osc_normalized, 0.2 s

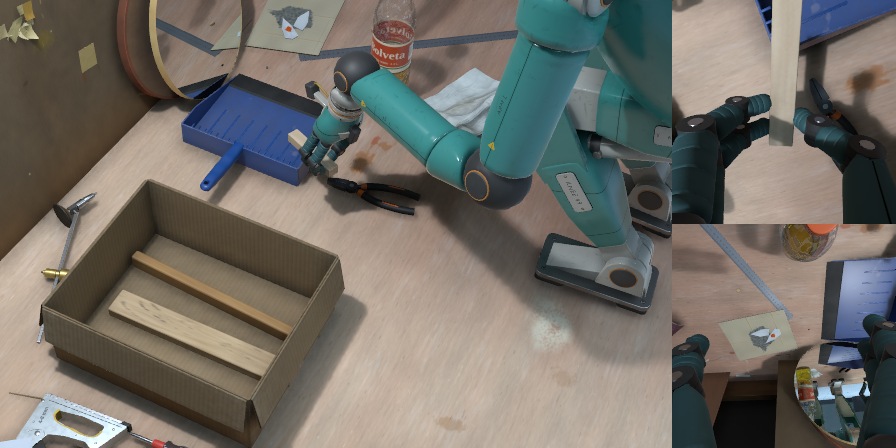R 609 -182 349, 0 0 -100, 0 100 0, 126, tips 0 -75 146, 12 74 147, -12 74 147. L 500 164 118, 22 -6 -97, -41 -91 -4, 15, tips 0 15 145, 12 -18 146, -12 -17 146. Camera -2 1287 1407, 25 -59 -77, -90 -44 4

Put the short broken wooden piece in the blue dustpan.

[0.000, 0.000, 0.000, 0.000, 0.000, 0.000, -1.00, 0.000, 0.000, 0.000, 0.000, 0.000, 0.000, 0.000, 0.000, 0.000, 0.214, -0.173, 0.005, -0.006, -0.011, -0.001, 1.00, 0.000, 0.000, 0.000, 0.000, 0.000, 0.000, 0.000, 0.000, 0.000]
